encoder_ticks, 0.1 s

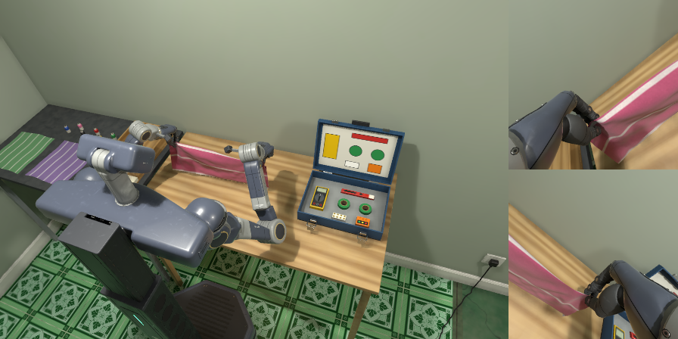R joints 32 47 -39 108 24 -98 19, 538 -192 195, 13 0 -99, 99 8 13, 0, tips 15 35 124, 24 47 125, 7 48 125, -10 43 56, -22 42 51. L joints 48 52 -51 108 35 -91 21, 537 235 189, 13 -1 -99, -99 6 -13, 0, tips 14 -36 125, 25 -47 125, 6 -50 125, -10 -43 56, -22 -42 51. Torso joints 547. Base. Camera -367 -630 1250, 60 32 -74, 37 -92 -10
2410,2583,1605,3282,2321,933,2260,0,15,35,124,24,47,125,7,48,125,-10,43,56,-22,42,51,2590,2637,1470,3279,2442,1016,2288,0,14,-36,125,25,-47,125,6,-50,125,-10,-43,56,-22,-42,51,547,0,0,2048

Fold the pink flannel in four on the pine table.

2385,2627,1603,3174,2327,1003,2254,0,19,64,111,18,33,118,4,35,117,-10,43,56,-21,41,52,2540,2671,1482,3175,2437,1073,2274,0,19,-69,110,19,-33,118,5,-36,117,-11,-43,56,-22,-42,51,547,0,0,2048
